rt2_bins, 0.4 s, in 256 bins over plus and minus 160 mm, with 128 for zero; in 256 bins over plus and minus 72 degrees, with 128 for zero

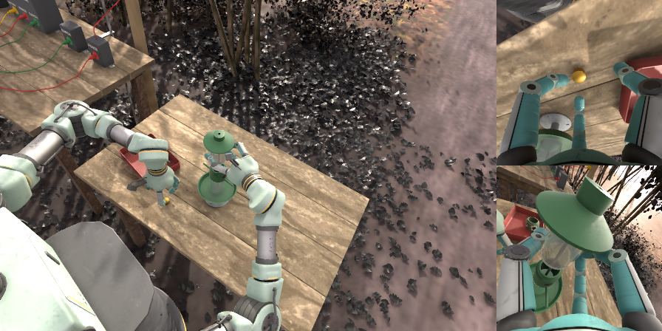R 613 57 982, 29 92 -24, 95 -30 1, 38, tips 0 -62 151, 8 6 142, -7 6 141. L 433 175 776, 0 0 -100, -33 94 0, 63, tips 0 65 147, 23 -14 146, -24 -14 146. Base. Camera 203 -333 1661, 49 36 -79, 70 -71 11

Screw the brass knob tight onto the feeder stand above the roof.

0 128 128 115 128 128 128 213 128 128 128 128 128 128 128 128 128 128 128 114 128 128 128 168 128 115 128 128 128 128 128 128 128 128 128 128
